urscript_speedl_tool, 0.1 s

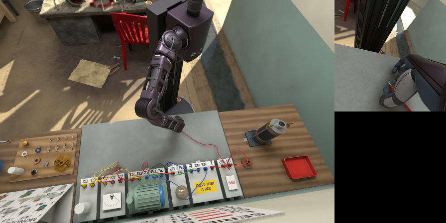R 80 1019 423, -18 98 -6, 37 13 92, 22, tips 14 16 91, 13 65 92, 6 36 62, -8 34 55, -18 33 50. Base. Camera 1026, 3 89 46, 100 -3 0

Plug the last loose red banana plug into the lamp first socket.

speedl(in_tool([-0.046, -0.012, -0.057, -0.12, 0.40, -0.06]), a=5)
rq_move(189)
set_thumb([0.000, 0.000, 0.000])
set_index([0.000, 0.000, 0.000])
set_middle([0.000, 0.000, 0.000])
set_ring([0.000, 0.000, 0.000])
set_little([0.000, 0.000, 0.000])
set_base([0.000, 0.000, 0.00])
